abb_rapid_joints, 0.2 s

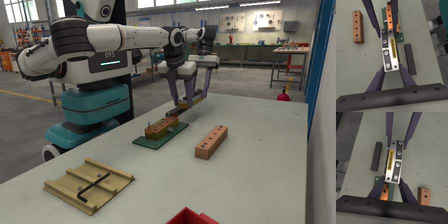R joints 104 13 -94 91 -71 70 -15, 431 87 893, -1 34 -94, 100 2 0, 48. L joints 120 62 -112 108 -62 76 -46, 428 226 896, 0 -33 -94, -100 -3 0, 48. Torso joints 237. Base. Camera 819 -623 1137, -52 79 -33, 84 54 -3
T_ROB_R: MoveAbsJ [104.2,12.9,-93.7,90.7,-71.0,69.8,-15.1], vmax, fine, tool0;
T_ROB_R: g_MoveTo 47.9;
T_ROB_L: MoveAbsJ [119.9,61.5,-112.3,108.2,-61.6,76.4,-46.3], vmax, fine, tool0;
T_ROB_L: g_MoveTo 47.9;
Set_torso [236.7];
Set_base [0.0,0.0,0.0];

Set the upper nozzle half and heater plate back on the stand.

T_ROB_R: MoveAbsJ [106.1,20.6,-92.5,97.2,-69.5,72.0,-15.7], vmax, fine, tool0;
T_ROB_R: g_MoveTo 37.6;
T_ROB_L: MoveAbsJ [121.8,56.4,-111.4,110.2,-59.3,74.0,-40.2], vmax, fine, tool0;
T_ROB_L: g_MoveTo 37.8;
Set_base [-0.1,0.1,0.0];
